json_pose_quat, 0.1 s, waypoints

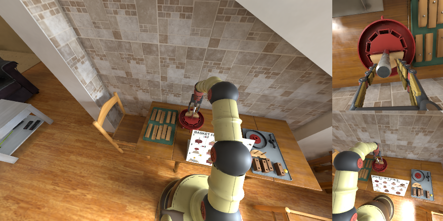R 740 6 899, 0 0 -100, 18 98 0, 62. Base. Camera 56 199 1749, 61 6 -79, 9 -100 0
{"arm": {"position": [0.740, 0.006, 0.899], "rotation": [0.002, -0.088, -0.996, -0.002], "gripper": 0.062}, "base": [0.000, 0.000, 0.000]}

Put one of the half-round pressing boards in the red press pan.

{"arm": {"position": [0.734, 0.005, 0.893], "rotation": [0.005, -0.093, -0.996, 0.000], "gripper": 0.053}, "base": [0.001, 0.001, 0.000]}
